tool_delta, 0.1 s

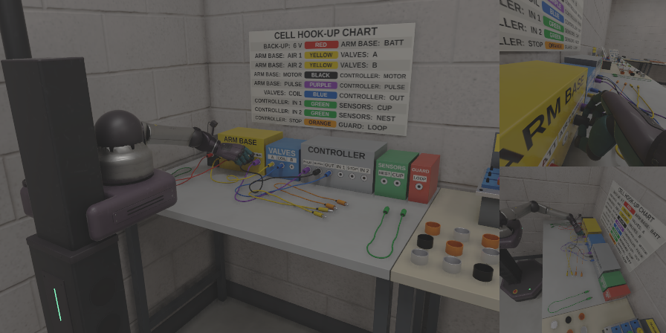R -24 461 1546, 52 78 35, 80 -30 -53, 6, tips 16 32 106, 18 62 108, 6 44 68, -10 42 59, -22 40 54. Base. Camera 509, -1 29 96, 100 4 0

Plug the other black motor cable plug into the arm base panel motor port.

R505512480500499502510t502493501i499506499m500500506r500498508l500500502
